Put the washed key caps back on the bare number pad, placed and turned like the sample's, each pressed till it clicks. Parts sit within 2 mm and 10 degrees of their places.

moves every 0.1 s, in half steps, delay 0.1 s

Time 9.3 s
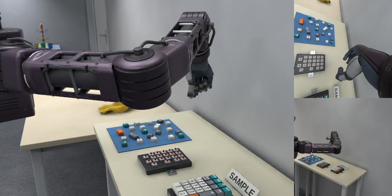C517 R524560443490597477536525590014t514520590i514557590m505537562r491534555l482533550e494528374

R462466606484512506500t500504499i500496499m499500500l501500500e513402606
R466472592487508505500t500501501i500501501m499500500r500500501l500499500e503424599
R472476580489508504500t500499501e495434589
R478482558492506503500e491452564
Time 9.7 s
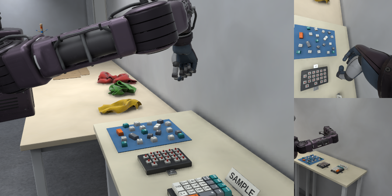C517 R516554464484593467541537583008t514524590i515554590m505536562r491534555l482533550e497508394

R486486538t500499500e493472541
R491492518e497488521
R495496506500500500500
hold
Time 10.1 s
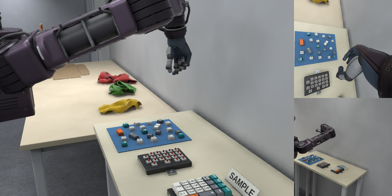C517 R514551472481591464543541581011t514522591i515556592m505536562r491534556l482532550e496501404

hold
R497500501
hold
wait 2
R491512505503484499500e499496497
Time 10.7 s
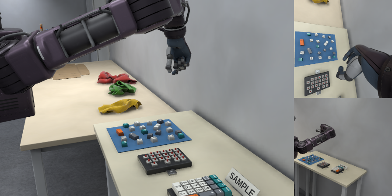C517 R514551472481591464543541581011t514522591i515556592m505536562r491534556l482532550e496501404

R483528507508466497500e501502494
R474544512512446497500e506518487
R469558514517430497500
R464570518519416498500
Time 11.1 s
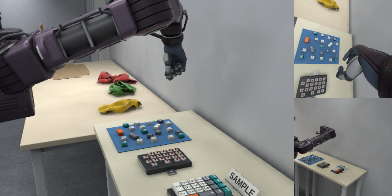C517 R511557474492593466521536591012t514522591i515556592m505536562r491534556l482532550e496502403

R462578519521408502500
R459582520522402504500
R460584518522398509500e514582513
R462584519521398512500e509580531
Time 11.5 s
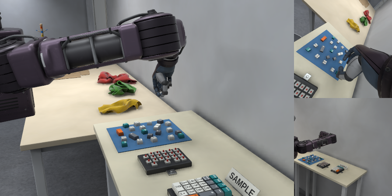C517 R504572478508598479463522590012t514522591i515556592m505536562r491534556l482532550e500516402

R464582520520402514500e506576543
R466574519515410514500e500570555
R470566516513420515500e495548564
R476552513507436512500e493524561
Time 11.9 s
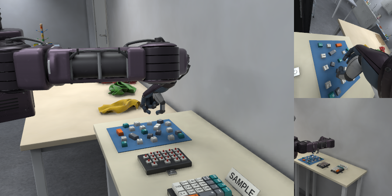C517 R498588482506600496415507552012t514522591i515556592m505536562r491534556l482532550e501530410

R481538511505452509500e492510549
R488526505502468505500e493506537
R494516504501482503500e496502527
R496510503e497496514
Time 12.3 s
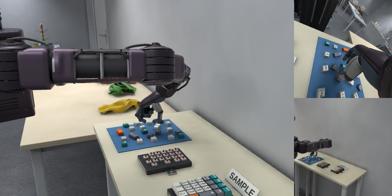C517 R495595484500600499403500525012t514522591i515556592m505536562r491534556l482532550e499534420

R497506501e499492506
hold
hold
hold
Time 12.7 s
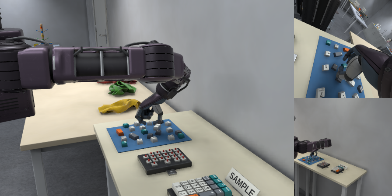C517 R495596484500600500403500524012t514522591i515556592m505536562r491534556l482532550e499533422

R497516501
R497532501
R497542501
R497538501
R497534501
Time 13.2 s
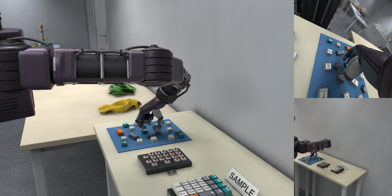C517 R495601484500600499403500524012t514522591i515556592m505536562r491534556l482532550e499536423

R497526501
R497516501
R497508501t500505500i500495500m501500500
hold
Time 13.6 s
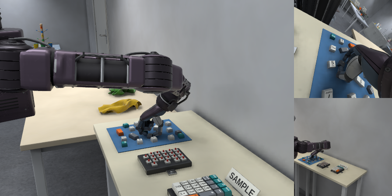C517 R495607484500600499403500524012t514522591i515556592m505536562r491534556l482532550e498540424

Ri500495500
Rt500498500i500499500
Rt501500499i501497498r500500499
Rt501504498i501495497m500500498r500500497l501501498
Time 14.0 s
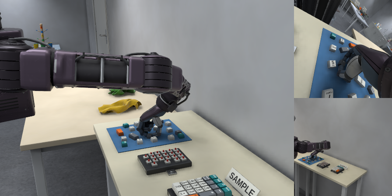C517 R495607484500600500403500524007t514525591i515553592m506536562r491534556l482532550e498540424

Rt501506497i501494497m500500497
R497496501l501500498
R497490501t500507497i501494497m500500497r500500498l500500498
R497466501r500500498e504476493
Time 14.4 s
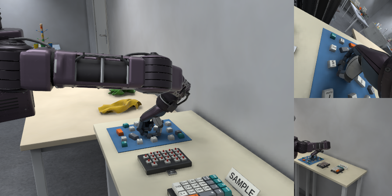C517 R495607484500600499403500524006t515525590i515552591m506536559r492534553l482533548e498540424

R498446499502504501500m500500497r500500498l500500498e508464488
R502444492502516501500r500500498l501501498
R505458480500534500500
R511476468500554500500m500500498r500500498l500501498
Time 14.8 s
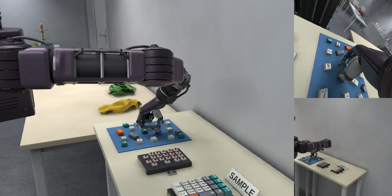C517 R495599483500600500404500527006t514525590i515552591m506536556r492534551l482533545e499534421

R514488458500570500500
R518498449500584500500e503476393
R518500444500594500500m500501498r500501499l500501499
R521500439500604500500e486454388
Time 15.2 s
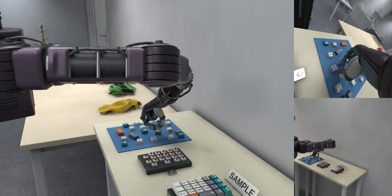C517 R498596476500600500424500565006t514525590i515552591m506536554r492534549l482534544e501530403

R521498439500606500500e480442408
R518498449500592500500e481434439
R514498462502572501500r500501499e485434472
R510498469500558500500e487446485
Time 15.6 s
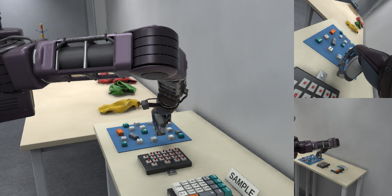C517 R503596464501600500481501598007t514525590i515552591m506537553r492535548l482535543e498520386

R508498470499554502500e488478474
R509500464499564502500e483544429
R517500452500584500500e474592403
R527498440501602498500
